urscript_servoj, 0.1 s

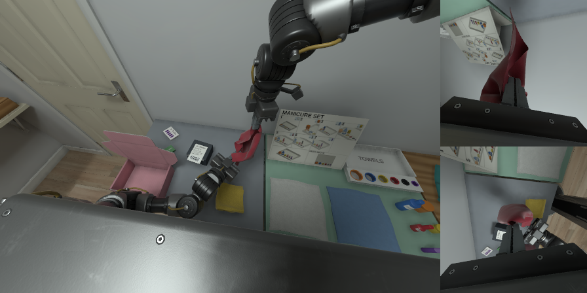R joints 124 7 -118 107 -57 25 82, 476 -61 406, 0 1 -100, -96 -29 -1, 2. L joints 18 20 -82 115 50 -29 -4, 459 -19 237, 85 -50 -13, 52 83 20, 2. Torso joints 899. Base. Head 8 56. Camera 120 10 782, 55 8 -83, 14 -99 0
servoj([2.1597, 0.1164, -2.0610, 1.8653, -0.9969, 0.4394, 1.4367]) # right
rq_move(251) # right
servoj([0.3186, 0.3433, -1.4302, 2.0022, 0.8800, -0.5013, -0.0719]) # left
rq_move(251) # left
set_torso([0.899])
set_base([0.000, 0.000, 0.0000])
set_head([0.1407, 0.9789])

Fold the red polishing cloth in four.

servoj([2.1411, 0.1643, -2.0839, 1.9456, -0.9588, 0.3793, 1.2506]) # right
rq_move(255) # right
servoj([0.5403, 0.5153, -1.4588, 2.2011, 0.5139, -0.8919, 0.1787]) # left
rq_move(255) # left
set_base([0.000, 0.000, -0.0001])
set_head([0.1392, 0.9788])
